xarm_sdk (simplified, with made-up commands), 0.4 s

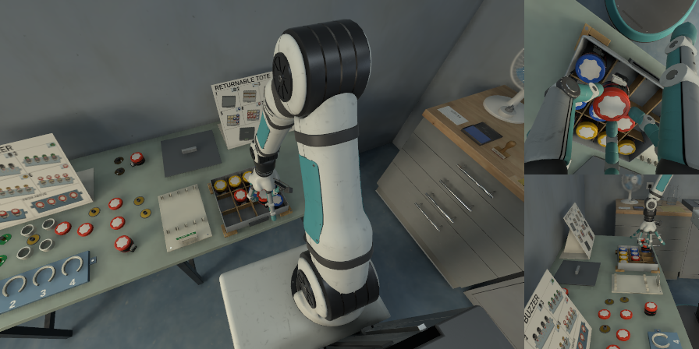R 446 4 906, 0 0 -100, 33 95 0, 51, tips 0 -32 147, 105 -34 136, 19 27 147, -20 28 147, -109 -35 133. Base. Camera 10 163 1687, 55 -19 -82, -33 -95 0
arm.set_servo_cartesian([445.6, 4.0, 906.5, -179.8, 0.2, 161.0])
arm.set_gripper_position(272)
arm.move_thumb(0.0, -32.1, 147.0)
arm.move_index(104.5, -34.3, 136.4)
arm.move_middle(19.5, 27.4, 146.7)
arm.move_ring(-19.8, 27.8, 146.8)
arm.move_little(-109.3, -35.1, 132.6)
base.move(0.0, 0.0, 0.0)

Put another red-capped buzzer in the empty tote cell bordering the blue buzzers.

arm.set_servo_cartesian([433.7, 15.4, 899.6, -180.1, -0.2, 155.8])
arm.set_gripper_position(192)
arm.move_thumb(0.0, -28.6, 145.6)
arm.move_index(108.6, -35.7, 132.1)
arm.move_middle(18.4, 26.1, 146.1)
arm.move_ring(-18.0, 24.7, 146.1)
arm.move_little(-109.6, -35.3, 132.4)
base.move(0.0, 0.1, 0.0)
